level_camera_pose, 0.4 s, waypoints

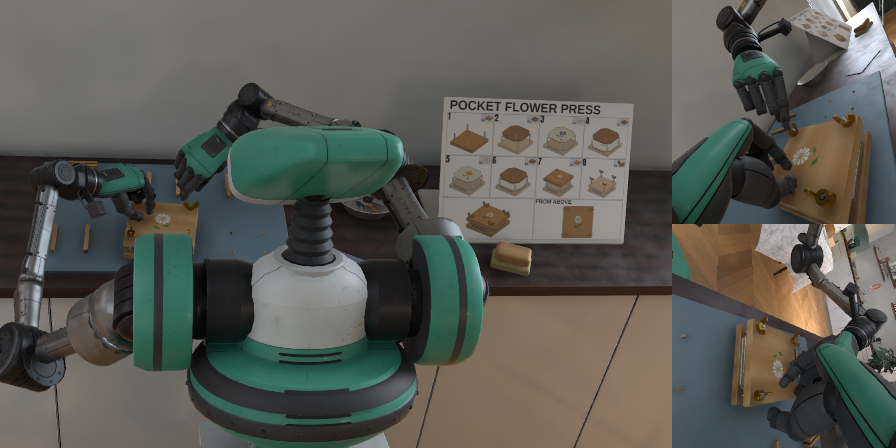R -148 1088 1517, -35 91 21, -54 -1 -84, 15, tips 15 26 124, 15 68 125, 6 44 74, -10 40 66, -21 39 59. L -234 1112 1465, 30 91 28, -70 41 -59, 0, tips 15 -37 124, 16 -58 126, 6 -43 75, -10 -40 66, -21 -39 60. Base. Camera 1184, 7 60 80, 99 -12 0
R463772629465591521446499416015t500500500i500500500m500500500r500500500l500500500 L442778616530591528430541441000t500500500i500500500m500500500r500500500l500500500 B500500500

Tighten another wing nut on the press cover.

R463777629466591521446499416002t501508499i501492499r500500499 L442781616530592527430540440019t500520503r500500499
